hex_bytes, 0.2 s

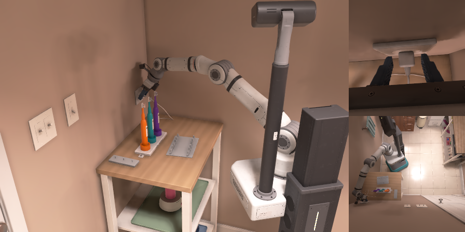R -189 711 1719, -50 85 18, 34 0 94, 50. Base. Camera 884, -1 44 90, 100 2 0

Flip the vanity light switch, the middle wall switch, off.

8267E7768800800800E98800800800
